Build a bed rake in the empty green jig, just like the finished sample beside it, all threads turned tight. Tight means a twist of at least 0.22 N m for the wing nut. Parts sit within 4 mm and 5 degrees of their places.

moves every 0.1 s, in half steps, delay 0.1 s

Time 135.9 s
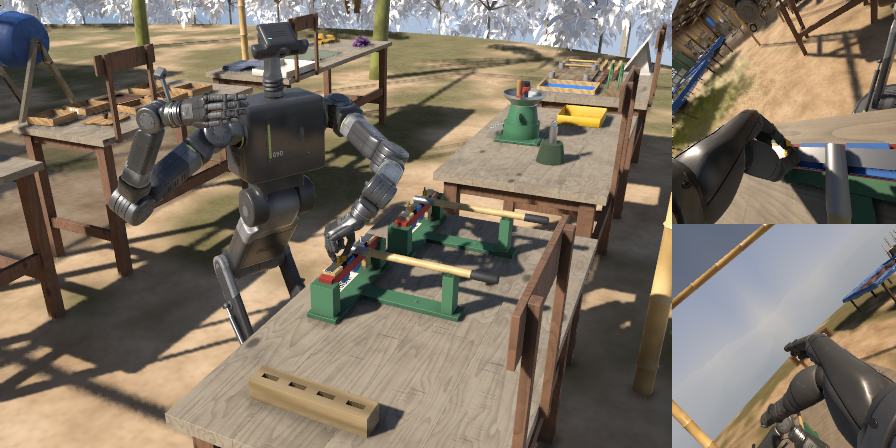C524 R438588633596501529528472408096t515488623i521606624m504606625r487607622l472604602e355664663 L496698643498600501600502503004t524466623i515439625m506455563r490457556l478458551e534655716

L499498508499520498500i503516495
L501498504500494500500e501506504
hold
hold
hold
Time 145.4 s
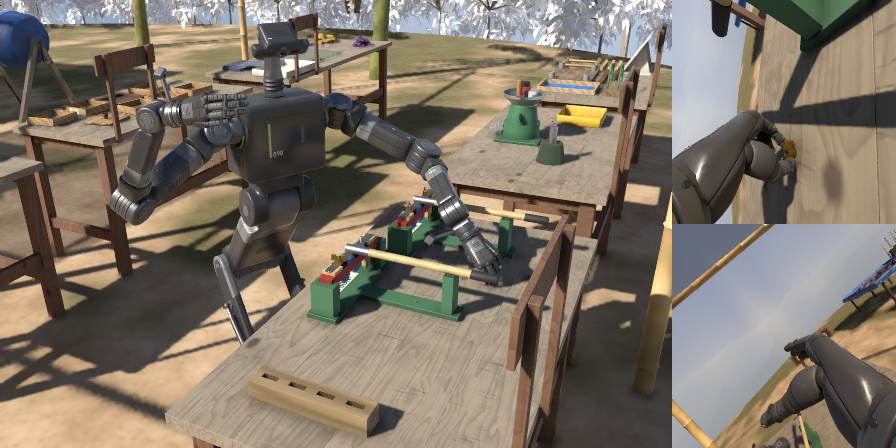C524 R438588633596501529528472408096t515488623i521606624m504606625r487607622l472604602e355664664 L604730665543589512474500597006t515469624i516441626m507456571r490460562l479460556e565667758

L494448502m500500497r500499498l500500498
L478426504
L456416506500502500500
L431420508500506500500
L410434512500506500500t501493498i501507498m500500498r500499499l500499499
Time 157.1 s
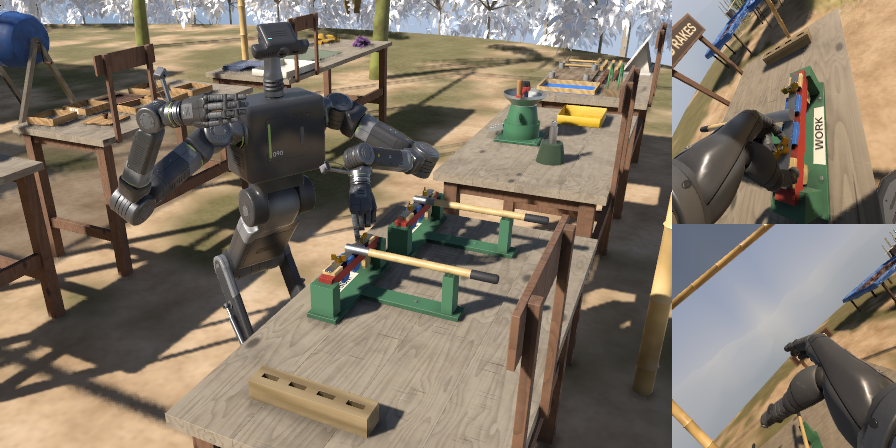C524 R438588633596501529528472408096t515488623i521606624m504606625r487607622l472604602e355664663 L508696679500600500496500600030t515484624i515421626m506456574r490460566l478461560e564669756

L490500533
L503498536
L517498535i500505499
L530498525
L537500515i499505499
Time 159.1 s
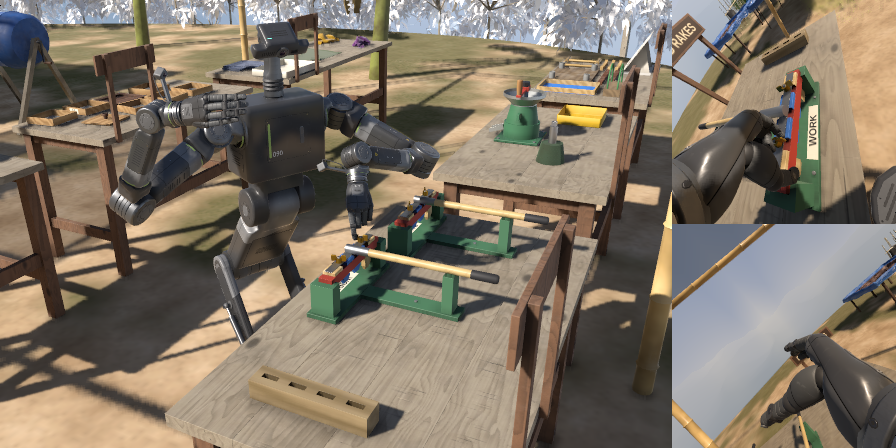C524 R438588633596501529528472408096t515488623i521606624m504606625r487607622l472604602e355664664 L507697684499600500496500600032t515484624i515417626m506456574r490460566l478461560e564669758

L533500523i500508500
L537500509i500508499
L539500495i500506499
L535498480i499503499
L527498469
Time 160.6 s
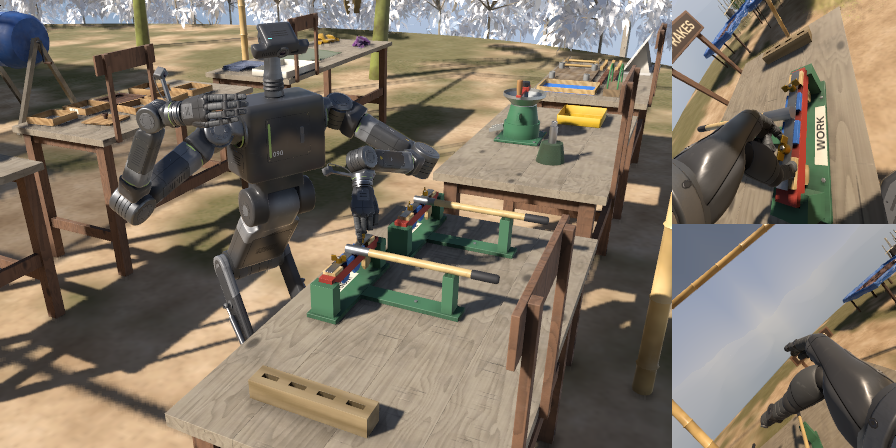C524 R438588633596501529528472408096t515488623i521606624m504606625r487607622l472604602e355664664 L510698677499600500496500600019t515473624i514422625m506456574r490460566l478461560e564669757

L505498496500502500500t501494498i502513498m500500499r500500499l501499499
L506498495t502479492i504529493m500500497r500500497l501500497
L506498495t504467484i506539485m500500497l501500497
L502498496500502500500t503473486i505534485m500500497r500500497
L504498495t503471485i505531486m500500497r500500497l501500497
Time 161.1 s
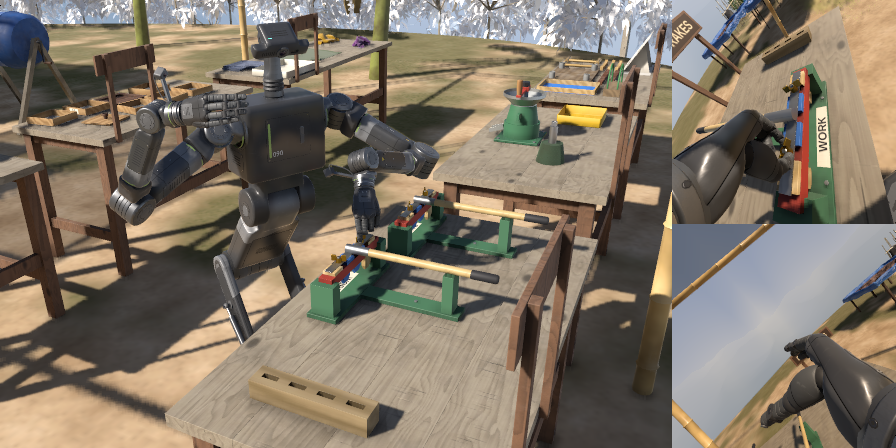C524 R438588633596501529528472408096t515488623i521606624m504606625r487607622l472604602e355664664 L511699676499600501497499600000t517462621i515437623m506457571r490460563l479461557e564669757

Lt501477490i504523491m500500497
L503498498t501475488i504524490m500500497r500500497l500500498
Lt502471485i505528487m500500497r500499497l500500498
Lt503468483i506530486m500500497l500500498
Lt503469483m500500497r500499498l500499498
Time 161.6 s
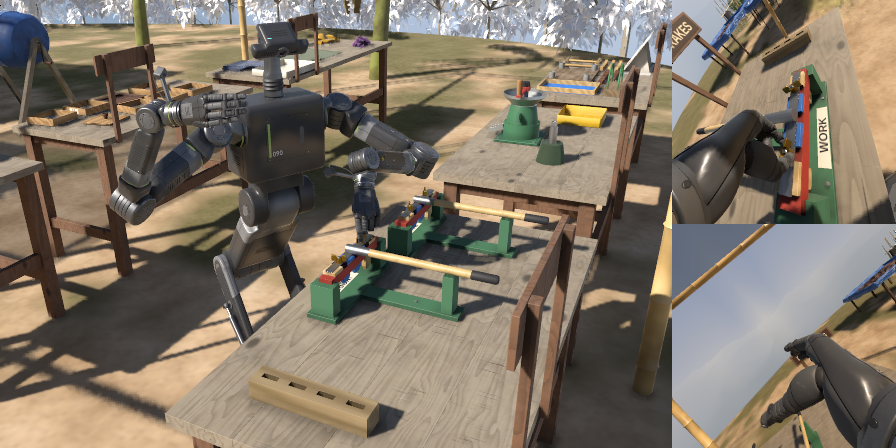C524 R438588633596501529528472408096t515488623i521606624m504606625r487607622l472604602e355664664 L511698675499600500498499600000t517462622i516438624m507456566r490460559l479461553e563669756

Lt502467482i506531485m500499498
Lt502468484i506530486m500499498r500499498l500499499
Lt501471486i505528487m500499499l500499499
L504498499498510501500t501473487i505526488r499499499l500499499
L504500499498520501500t500475488i504525489r499498499l500499499
L502500499498536501500t500476489i504523490
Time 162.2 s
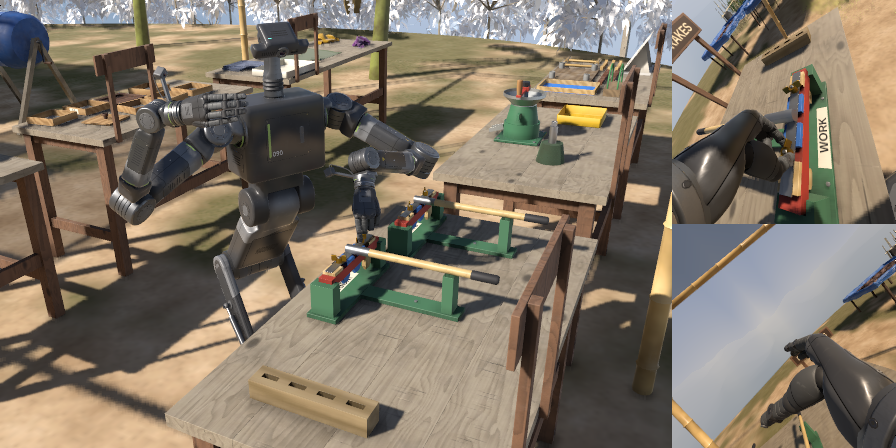C524 R438588633596501529528472408096t515488623i521606624m504606625r487607622l472604602e355664664 L511698675499600500500500600001t517462622i516438624m507455563r490458556l478459551e564669757

L502498499500550500500
L499500498500564500500t501471486i498524489
L497500500500574503500t502468483i498527486
L496500501500580503500t502465481i497529485
L496498501500582503500
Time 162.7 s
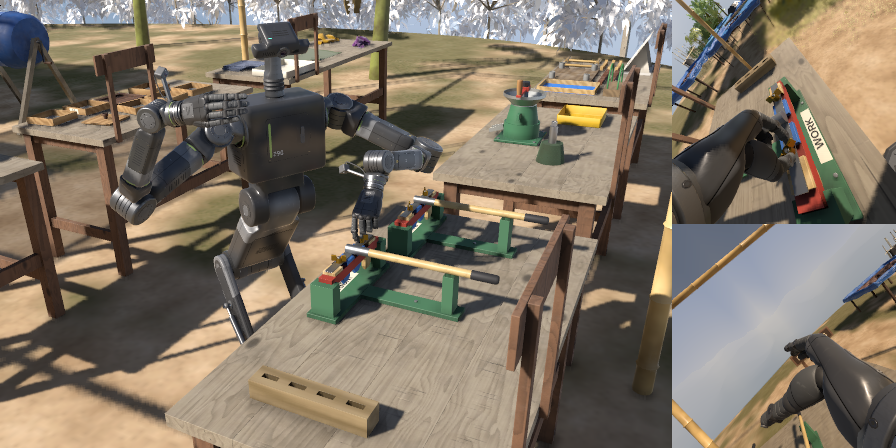C524 R439588633596501529528472408096t515488623i521606624m504606625r487607622l472604602e355664664 L512698675500600501543499590001t518463623i522439624m507455563r490457555l478458551e567665759

L499498498498566501500t502469484i504528486
L497498500497546502500t499472486i504526488
L497498500498530501500t496475488i504523490
L497498502500526503500t494477489i504521491e496494485
L497498502501526502500t493478490i504520492
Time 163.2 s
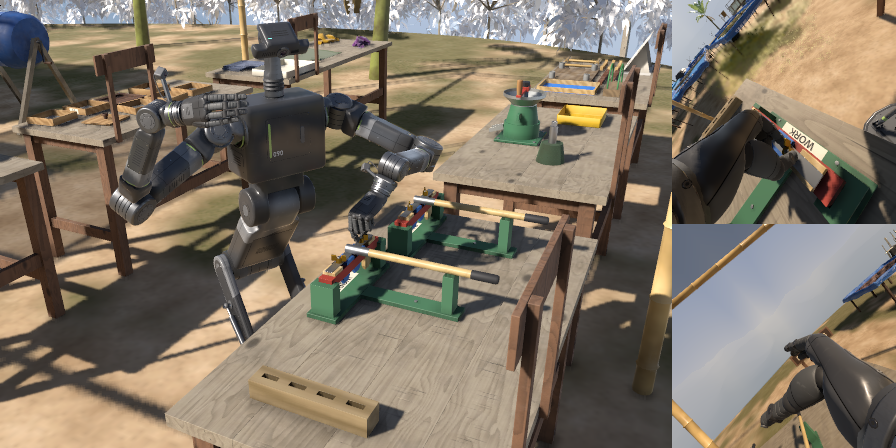C524 R439588633596501529528472408096t515488623i521606624m504606625r487607622l472604602e355664664 L512698675499600500580500560000t523462623i515438624m507455563r490457556l478458551e566663756

L497498502500526500500t492479490
L495498504500536500500t491479491
L495498504498552501500t490478490
L496498505500552503500
L496498505501538502500t488478490i504522491
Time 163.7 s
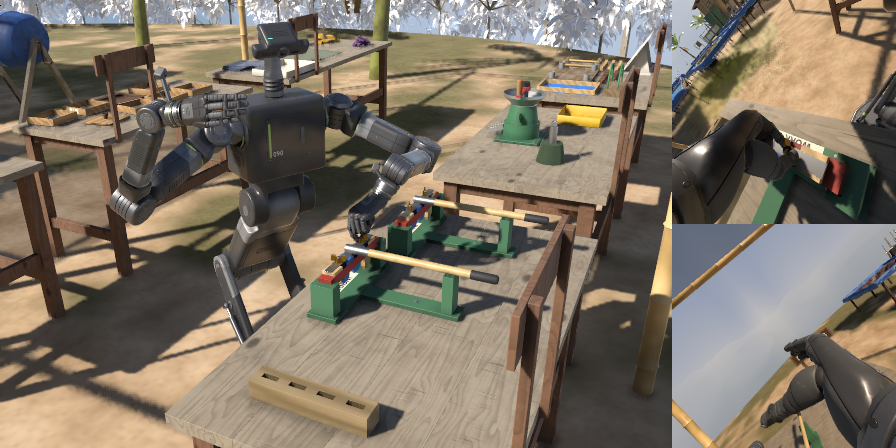C524 R439588633596501529528472408096t515488623i521606624m504606625r487607622l472604602e355664664 L512698674499600500594501535000t525461622i515438624m507455563r490457556l478458551e564662751

L500498503500498500500t493479491i504523491
hold
hold
hold
hold
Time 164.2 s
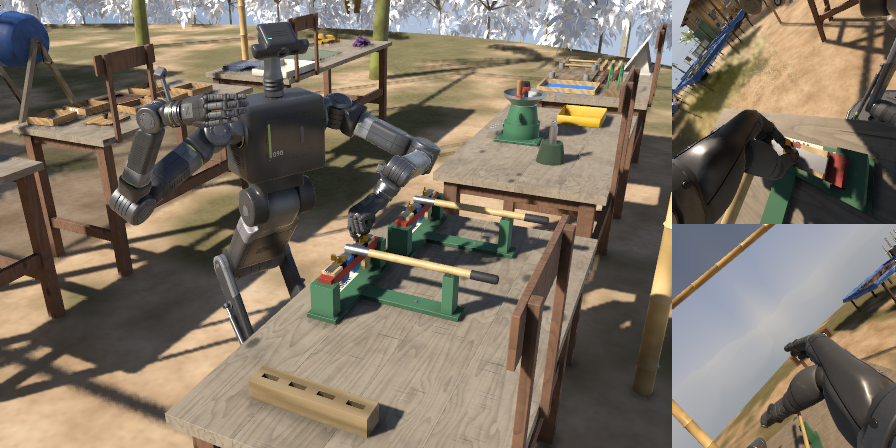C524 R438588633596501529528472408096t515488623i521606624m504606625r487607622l472604602e355664664 L512698674499600500596501529000t526461622i515438624m507455563r490457556l478458551e563663749

L500498503500478500500
L500498503500454500500t495486494i503516494
L500498503500442500500t498495498i501505498
L501498502500442500500t501500500i500499500
L500498500500448500500t503500499i500498500
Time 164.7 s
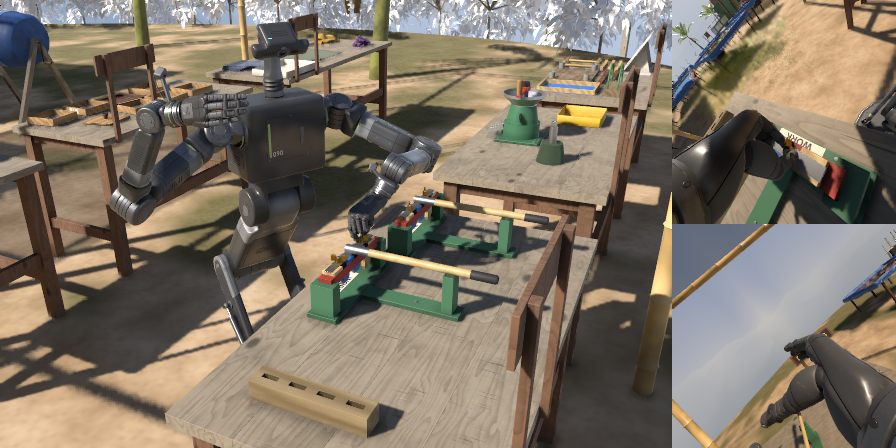C524 R438588633596501529528472408096t515488623i521606624m504606625r487607622l472604602e355664664 L512698675499600500586501552001t524463623i516438624m507455563r490457556l478458551e565663754

L502498499500456500500t502500499i500498500
L501498502500474500500t501501499i500498500
Lt498506500i499494500m500500502r500501501l500501501
Lt493511502i499493501m500501506r500501502l501503503
Lt492511502i500496501r500502506l500501504
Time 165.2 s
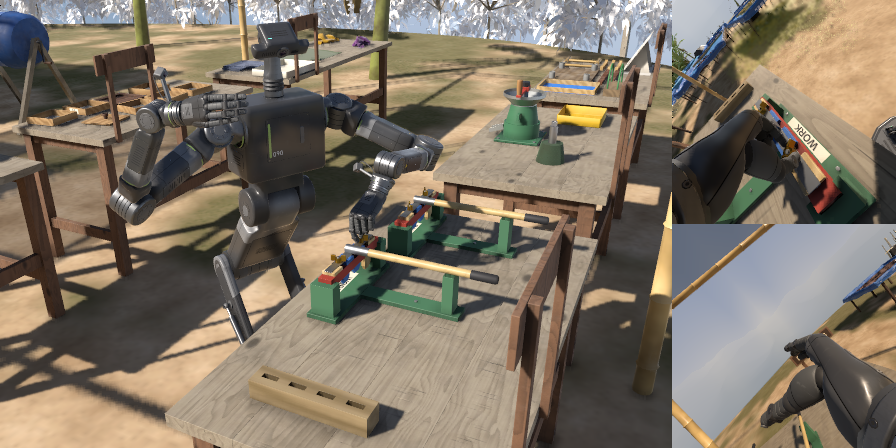C524 R438588633596501529528472408096t515488623i521606624m504606625r487607622l472604602e355664664 L512698674499600500566501575008t526467622i515434624m507455563r490457556l478459551e567663758

Lt493506501i500498501m500500506r500501504l501501503
Lm500500506r500501506l501500505
Lt497501500m500500502r500501505
L501500502m499500502l500500503
Lm499500502r500500502l500500502
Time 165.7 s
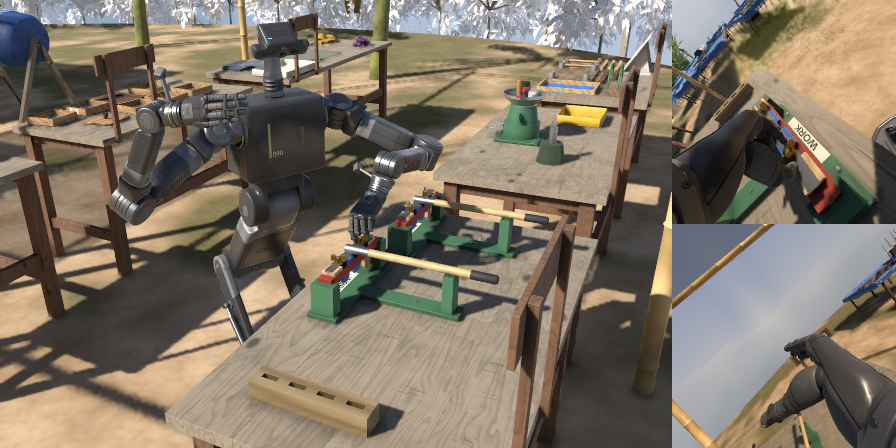C524 R438588633596501529528472408096t515488623i521606624m504606625r487607622l472604602e355664664 L512698674499600500566501575020t516477624i515429626m507456572r490460564l479461558e567663758

L501500502m500500502
hold
hold
L501476502
L505450504499500498500t500503500i500498500
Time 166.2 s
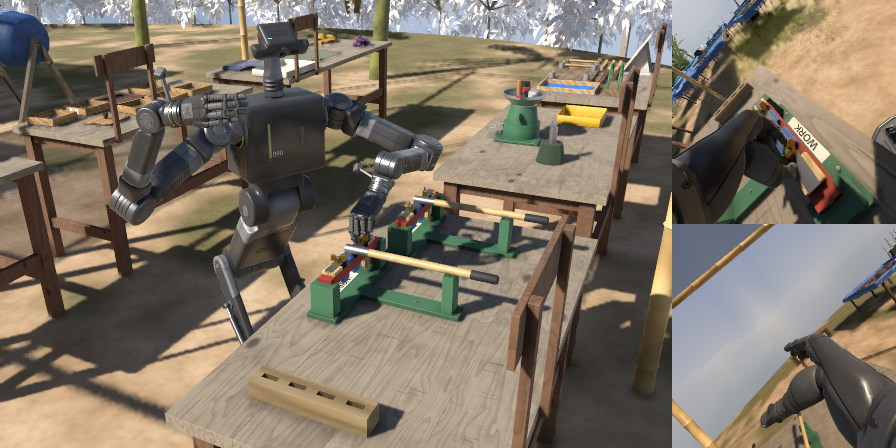C524 R438588633596501529528472408096t515488623i521606624m504606625r487607622l472604602e355664664 L512698674499600500566500575020t515477624i515429626m506456574r490460566l478461559e567663758

L515426513495500494500t500508500i500492500e516458505
L531420527491500489500t500513500i500487500
L552426541482500481500t500515500i500485500
L567440554478500474500
L578448561475500471500
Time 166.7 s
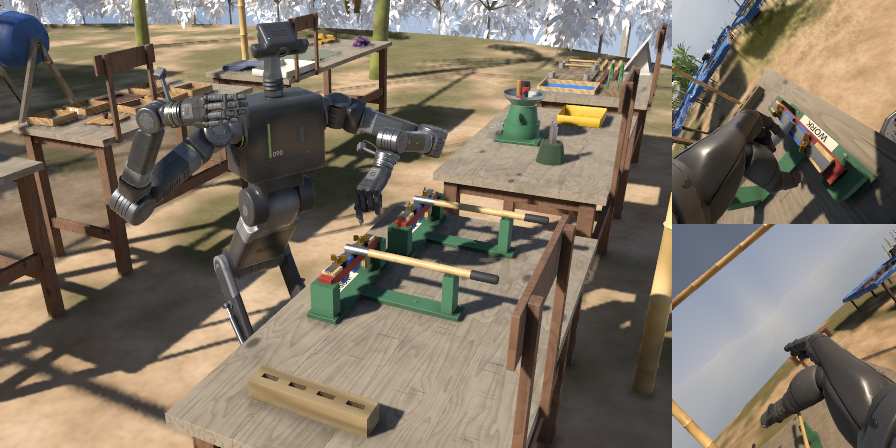C524 R438588633596501529528472408096t515488623i521606624m504606625r487607622l472604602e355664664 L520681680509599491566500575043t515492624i515413626m506456574r490460566l478461559e571655762

L579452563475500471500
L578452561475500471500
L577454559475500471500
L570458554478500474500
L560466547480500478500
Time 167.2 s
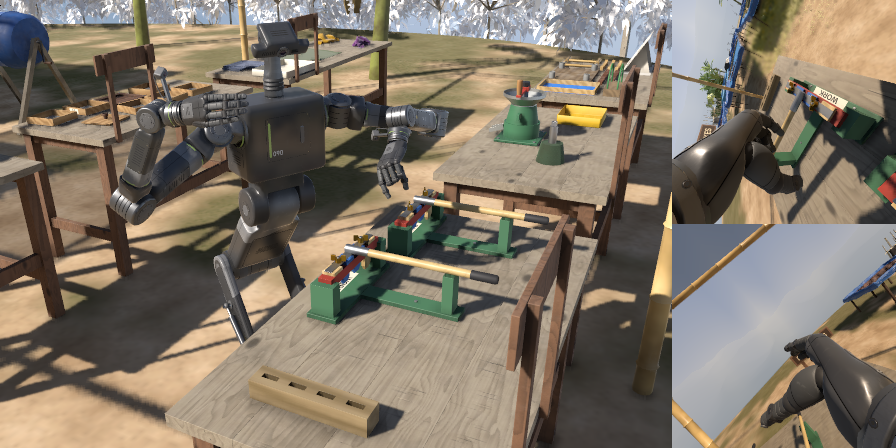C524 R438588633596501529528472408096t515488623i521606624m504606625r487607622l472604602e355664664 L540669694534589470566500575047t515496624i515411626m506456574r490460566l478461559e576647788

L544474534486500483500
L529484521491500489500
L515490509
L506496501499500498500
L502500499
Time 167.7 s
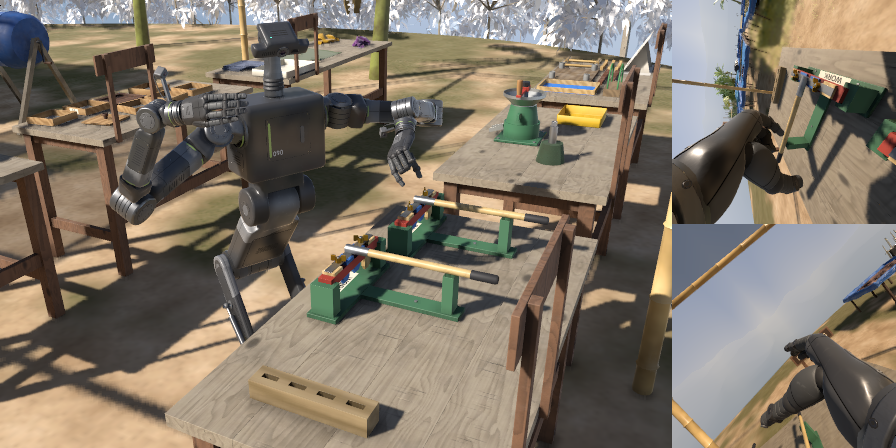C524 R438588634596501529528472408096t515488623i521606624m504606625r487607622l472604602e355664664 L549663700543582462566500575047t515496624i515411626m506456574r490460566l478461559e575642804

hold
hold
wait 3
L500500497
hold
hold
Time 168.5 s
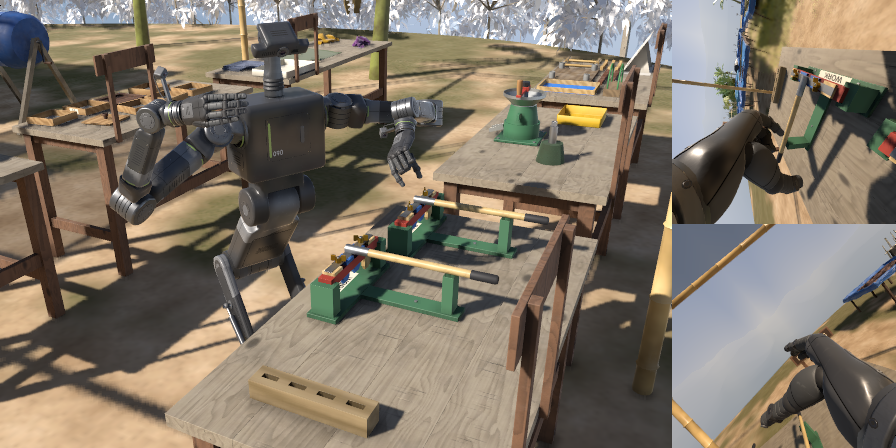C524 R438588634596501529528472408096t515488623i521606624m504606625r487607622l472604602e355664664 L549664700543582462566500575047t515496624i515411626m506456574r490460566l478461559e575642804

hold
hold
hold
hold
hold
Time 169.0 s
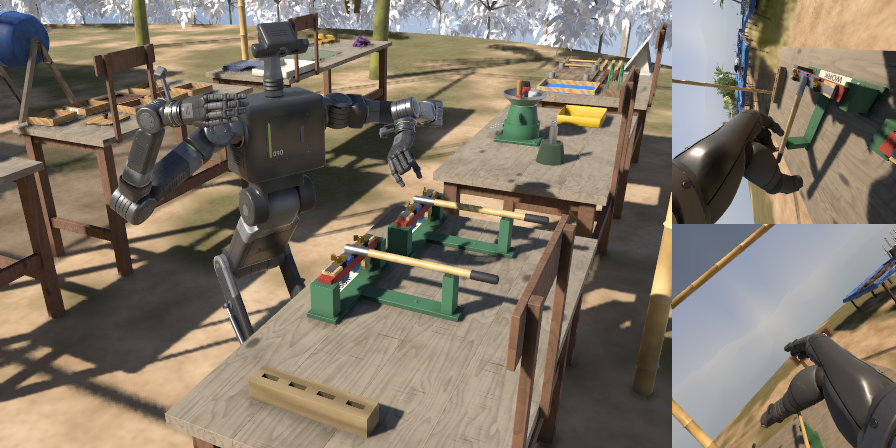C524 R438588633596501529528472408096t515488623i521606624m504606625r487607622l472604602e355664664 L549664700543582462566500575047t515496624i515411626m506456574r490460566l478461559e575642804

hold
hold
hold
hold
hold
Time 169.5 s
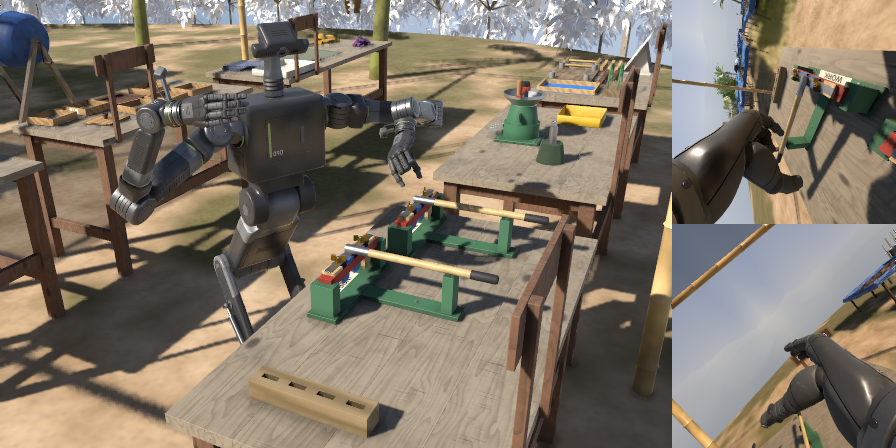C524 R438588633596501529528472408096t515488623i521606624m504606625r487607622l472604602e355664664 L549664700543582462566500575047t515496624i515411626m506456574r490460566l478461559e575642804

done
